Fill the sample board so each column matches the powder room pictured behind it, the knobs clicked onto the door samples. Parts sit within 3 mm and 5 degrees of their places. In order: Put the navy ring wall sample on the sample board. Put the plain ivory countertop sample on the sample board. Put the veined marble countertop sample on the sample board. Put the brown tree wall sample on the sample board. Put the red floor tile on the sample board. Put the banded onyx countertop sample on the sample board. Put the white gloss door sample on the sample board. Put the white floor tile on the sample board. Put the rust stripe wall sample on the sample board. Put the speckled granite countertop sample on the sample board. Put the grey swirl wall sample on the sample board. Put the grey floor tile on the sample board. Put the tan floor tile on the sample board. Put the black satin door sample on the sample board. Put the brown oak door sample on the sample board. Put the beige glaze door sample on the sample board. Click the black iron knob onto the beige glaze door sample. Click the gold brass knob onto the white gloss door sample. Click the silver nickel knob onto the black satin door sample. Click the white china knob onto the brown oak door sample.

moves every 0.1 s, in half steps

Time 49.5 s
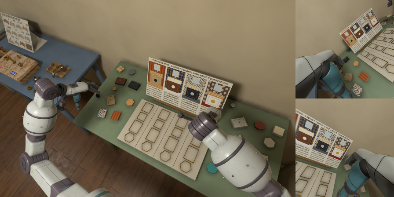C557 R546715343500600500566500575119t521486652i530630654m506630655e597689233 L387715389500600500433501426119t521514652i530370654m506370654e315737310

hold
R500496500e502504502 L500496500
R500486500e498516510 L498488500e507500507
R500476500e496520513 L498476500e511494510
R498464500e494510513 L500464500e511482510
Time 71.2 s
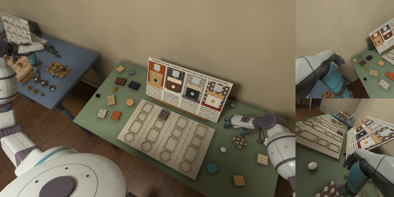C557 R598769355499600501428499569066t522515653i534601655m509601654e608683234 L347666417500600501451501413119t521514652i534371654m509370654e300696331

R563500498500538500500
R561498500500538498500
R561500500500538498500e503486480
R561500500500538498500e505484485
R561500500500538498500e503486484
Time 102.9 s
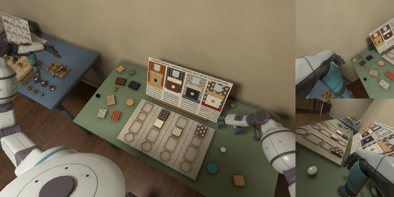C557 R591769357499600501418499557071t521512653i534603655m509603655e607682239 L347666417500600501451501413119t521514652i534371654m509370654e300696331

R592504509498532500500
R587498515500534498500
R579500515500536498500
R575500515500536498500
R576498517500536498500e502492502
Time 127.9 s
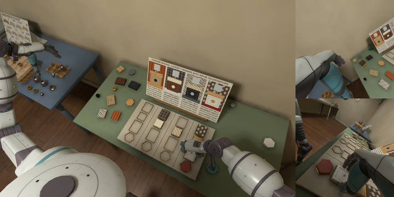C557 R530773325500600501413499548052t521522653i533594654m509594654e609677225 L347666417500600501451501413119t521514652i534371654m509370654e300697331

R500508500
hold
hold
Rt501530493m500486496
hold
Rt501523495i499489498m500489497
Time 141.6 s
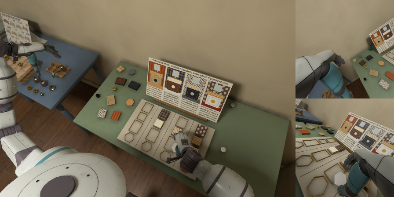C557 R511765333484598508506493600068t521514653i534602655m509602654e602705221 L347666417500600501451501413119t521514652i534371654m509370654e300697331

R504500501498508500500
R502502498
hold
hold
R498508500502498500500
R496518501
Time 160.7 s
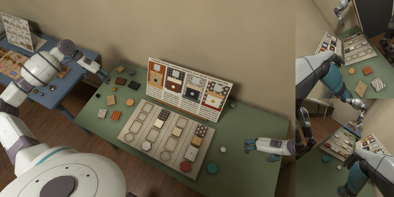C557 R604735311501600500416501554071t522512653i534603655m509603654e607664193 L396715425494600501403494525119t521514652i534371654m509370654e305669349

L490534496497508495500e495486495
L490532496499506496500e493488493
L490532496499506496500e493488493
L488528496499504496500
L488520498501504496500
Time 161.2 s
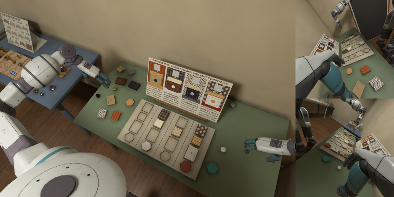C557 R604735311501600500416501554071t522512653i534603655m509603654e607664192 L394723424498600500405498530119t521514652i534371654m509370654e304666347

L490520498
L494516499498502498500
L494510499498502498500
L496508499
Le500494500
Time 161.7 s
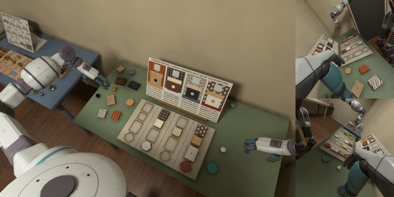C557 R604735311501600500416501554071t522512653i534603655m509603654e607664193 L392726423500600500405500532119t521514652i534371654m509370654e303666347

hold
L500498500
hold
hold
L505512493t500497501i500506501m500503500
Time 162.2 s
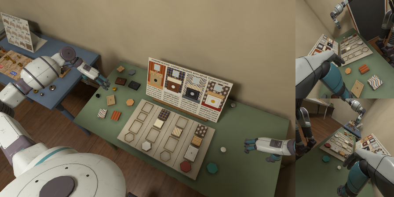C557 R604735311501600500416501554071t522512653i534603655m509603654e607664193 L392726423500600500405500532119t521514652i534371654m509370654e303665347

L511528484t500494501i500509501m500507500
L517544472t500491501i500511500m500510500
L520556465500500498500t500490501i500510500m500510500
L526570456t500490500i500510500m500510500
L528578452t500490500i500510500m500510500
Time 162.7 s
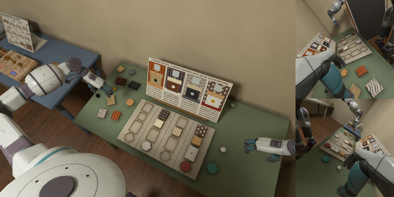C557 R604735311501600500416501554071t522512653i534603655m509603654e607664193 L398741414500600500405500532092t522499654i534389655m509385654e302665345

L531582450t500490500i500505500m500511500
L531582450t500491500i500505500m500505500
L531582448t500496500m500505500
L531580450t500497500i500503500m500503500
L528572454m500502500
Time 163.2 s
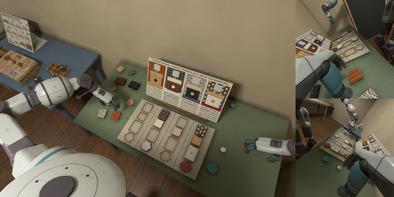C557 R604735311501600500416501554071t522512653i534603655m509603654e607664193 L406763401500600500405501532074t522490653i534395655m509395654e302669345

L525564460t500492500i500505500m500504500
L517548470t500499500i500501500m500501500
L512536480i500499500e503504505
L506518491
hold
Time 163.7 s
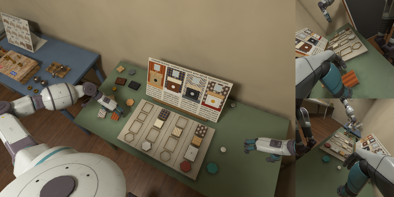C557 R604735311501600500416501554071t522512653i534603655m509603654e607664193 L410773395501600500405501532072t522488653i534396655m509396654e304672346

hold
hold
L500512498
L498522498
L498532498500498500500
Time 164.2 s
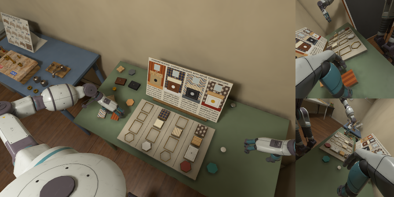C557 R604735311501600500416501554071t522512653i534603655m509603654e607664193 L410776395501600500405501532072t521488653i534396655m509396654e304673347

L500534500
L500530500
L500522500
L500510500
hold
hold
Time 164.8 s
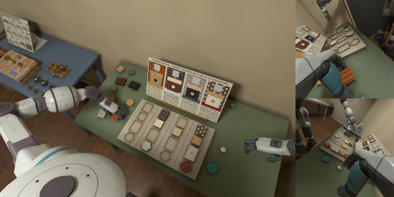C557 R604735311501600500416501554071t522512653i534603655m509603654e607664193 L410781394501600500405501531072t522488653i534396655m509396654e305676347

L500494500t500499500i500502500m500501500
L500488500t500495500i500505500m500505500
Lt500492500i500508500m500508500
L500496500t500490500i500510500m500511500
Lt500489500i500511500m500511500
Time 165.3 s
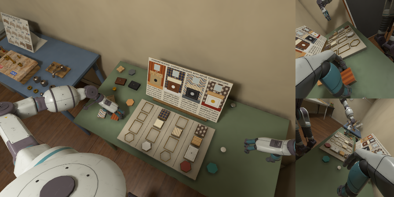C557 R604735311501600500416501554071t522512653i534603655m509603654e607664193 L410780394501600500405501531057t522481653i534404655m509404654e305675347

Lt500491500i500505500m500505500
Lt500496499m500502499
L500498500t501483496i499508498m500507497
L502486500t502470493i498514497m500514496
L504474501t503467492i498516497m500515496
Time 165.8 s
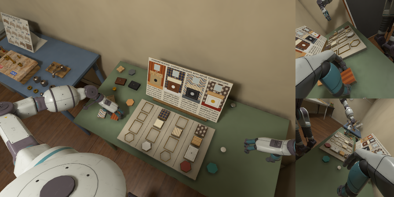C557 R604735311501600500416501554071t522512653i534603655m509603654e607664193 L410779394501600500405501531051t522478653i534407654m509407654e304675347

L518464503500502500500t503466491i498518496m499517495
L537462506500504500500
L565466513500506500500m499517495
L583476516500508502500t503467492
L594488518500510502500
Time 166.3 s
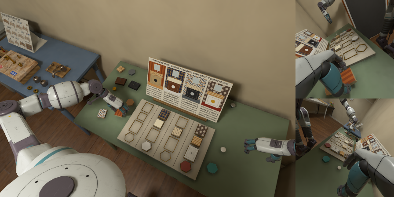C557 R604735311501600500416501554071t522512653i534603655m509603654e607664193 L422770397501600500406501535050t522477653i533407654m509407654e310680352

L596494518500510500500e566550552
L596498518500510500500t502469493i499517497m500516496e570546552
L598498519500510500500t502470493i499516497m500515496e575544551
L599500517500510500500
L596498518502508498500t502471494
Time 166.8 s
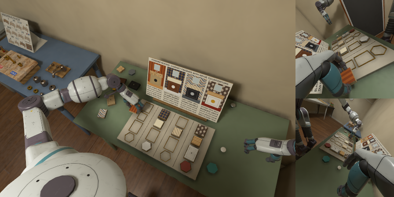C557 R604735311501600500416501554071t522512653i534603655m509603654e607664193 L448769402500600499410500544050t522478653i534408655m509408654e329693366

L584500516502508498500t502472494i499515497
L573500514502508500500
L555498509500506500500
L539500507
L520498503
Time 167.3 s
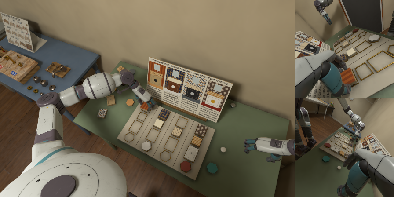C557 R605735311501600500416501554071t522512653i534603655m509603654e607664193 L466769405500600500413501549050t522478653i534408654m509408654e345699374

hold
hold
hold
L500506500
L502512500
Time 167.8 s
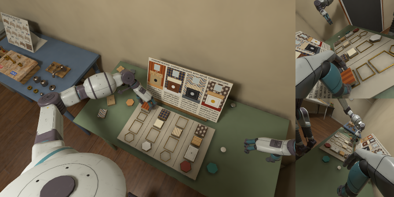C557 R604735311501600500416501554071t522512653i534603655m509603654e607664193 L467769406501600500413501549050t522478653i534408654m509408654e346700374

L502518498
L500518500
L500516500
L500512500
L500512500
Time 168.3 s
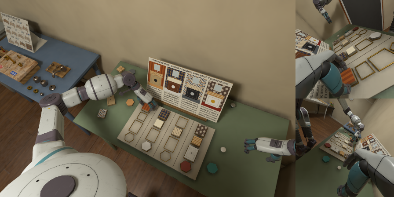C557 R604735311501600500416501554071t522512653i534603655m509603654e607664193 L467773405501600500413501549050t522478653i534408654m509408654e346702373

L498510500
L500506500e500496502
hold
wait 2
Lt501485498i499508499m499507498
L500498500t500499500i500501500m500501500
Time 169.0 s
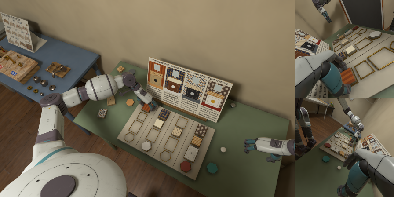C557 R604735311501600500416501554071t522512653i534603655m509603654e607664193 L467775405501600500413501549051t522479653i534408655m509408654e347701374

Lt500501500i500499500m500499500
hold
Li500499500m500499500
Lt500501500i500499500m500499500
Lt500504500i500495500m500495500
L500496500t500507500i500492500m500492500
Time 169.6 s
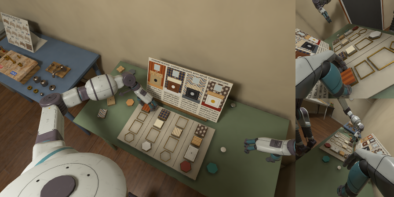C557 R604735311501600500416501554071t522512653i534603655m509603654e607664193 L467775406501600500413501549057t522482653i534405655m509404655e347701374

L500484500t500505500i500494500m500494500
L498470500t500502500
L495468505t500499500
L490474512500502500500i499500500
L477484529
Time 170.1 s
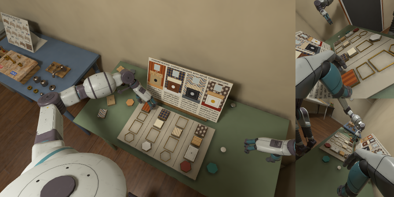C557 R604735311501600500416501554071t522512653i534603655m509603654e607664193 L466768407501600500413501549067t522486653i534399655m509398655e345699374

L464494545
L449500560
L439504573e490488498
L436506580500496500500e494486501
L437506583500492500500e496490501
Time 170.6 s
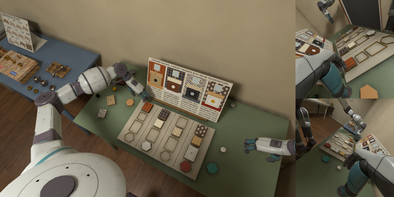C557 R604735311501600500416501554071t522512653i534603655m509603654e607664193 L452768424501600500413501549067t522485653i533399655m509398655e343697373

L439506583500486500500e498496500
L443504584500478500500e498496500
L452502583502472502500e496492499
L457504576502466502500
L464502571502464500500
